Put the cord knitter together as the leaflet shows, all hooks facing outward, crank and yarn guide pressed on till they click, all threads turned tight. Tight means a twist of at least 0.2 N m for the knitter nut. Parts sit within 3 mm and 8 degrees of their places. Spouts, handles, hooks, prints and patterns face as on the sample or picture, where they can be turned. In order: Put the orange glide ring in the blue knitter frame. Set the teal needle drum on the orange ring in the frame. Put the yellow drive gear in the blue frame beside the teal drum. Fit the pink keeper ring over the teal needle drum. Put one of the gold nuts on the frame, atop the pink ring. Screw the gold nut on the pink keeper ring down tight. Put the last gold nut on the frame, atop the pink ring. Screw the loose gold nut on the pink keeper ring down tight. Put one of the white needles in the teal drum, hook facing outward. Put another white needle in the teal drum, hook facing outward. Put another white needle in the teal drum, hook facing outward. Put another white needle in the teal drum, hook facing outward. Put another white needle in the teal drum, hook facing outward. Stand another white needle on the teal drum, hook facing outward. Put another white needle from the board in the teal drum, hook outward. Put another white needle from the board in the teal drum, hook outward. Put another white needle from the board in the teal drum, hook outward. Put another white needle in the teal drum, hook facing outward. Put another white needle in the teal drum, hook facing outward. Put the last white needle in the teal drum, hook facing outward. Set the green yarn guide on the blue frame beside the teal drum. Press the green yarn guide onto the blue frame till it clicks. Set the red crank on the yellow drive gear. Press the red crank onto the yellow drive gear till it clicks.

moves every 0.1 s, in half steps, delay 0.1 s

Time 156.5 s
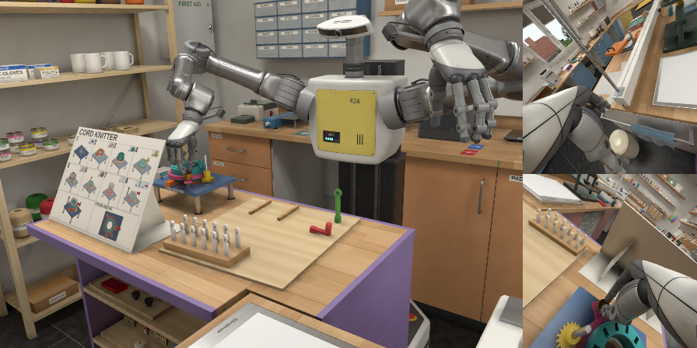C517 R440592581501600500436500424000t517539634i517562635m507547580r489544571e440512681 L582538442500600500485500599104t509510633i525388635m506387635r489387631e650525508

R500508503501620501500e506466367
R500508503501620501500e510480362
R500508503503620500500i499503501e512496372
R500508503503620500500e514506385
R500508503504618501500t500500501
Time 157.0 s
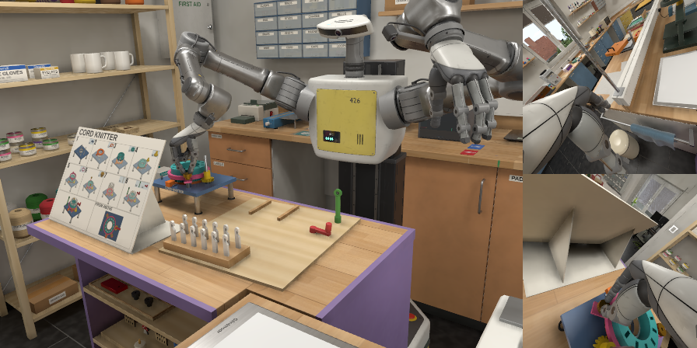C517 R440592581501600499402501519000t517538634i518561635m507547580r489544571e441506652 L582539442500600500485500599104t509510633i525388635m507387635r489387631e650525508

R500508503503618500500i499503502
R500508503501620501500i499503502
R499508504501616501500t500498500i499503501
R499508504500602500500e495534470
R500506503500582500500
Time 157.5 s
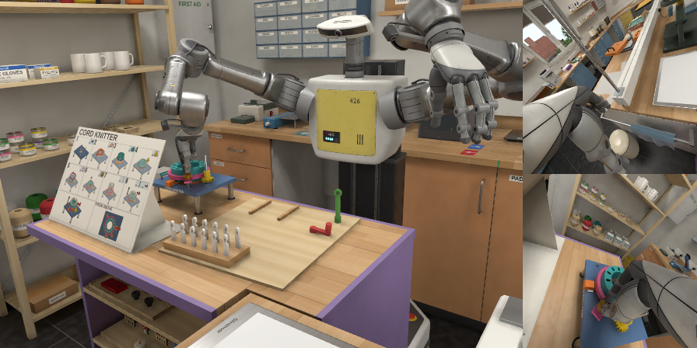C517 R440592581500600500470500596000t517539635i517562636m507547580r489544571e442513635 L582539442500600500485500599104t509510633i525388635m506387635r489387631e650525508

R500500503500550500500
R500494503500520500500
R500494503500506500500
Ri500501500
Rt500501500i500499499
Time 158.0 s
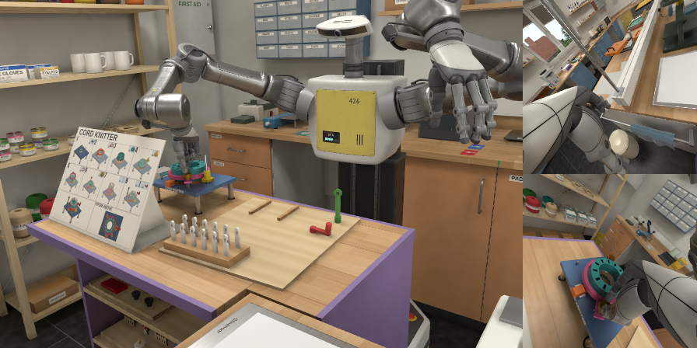C517 R440592581500600500510500600001t516538634i517565636m507547580r489544571e441515634 L582539442500600500485500599104t509510633i525388635m507387635r489387631e650525508

Ri500498499
R500498503500496500500
R500498503500476500500
R501498501500450500500
R501498501500420500500
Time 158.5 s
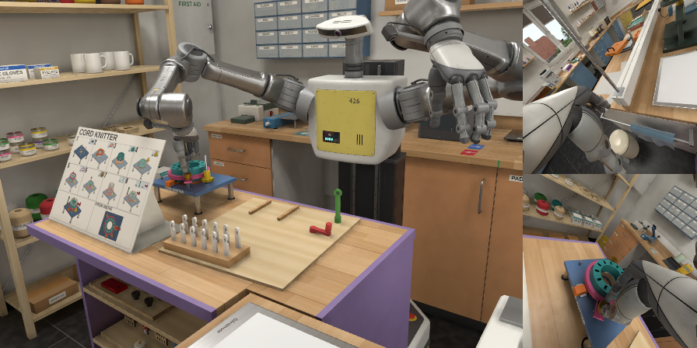C517 R440592581500600500497500600000t517539634i517563635m507547580r489544571e442515634 L582539442500600500485500599104t509510633i525388635m507387635r489387631e650525508

R501498501500398500500e508470515
R502498504500386500500
R500496503500384500500
R500496503500384500500e495478564
R500498503500384500500
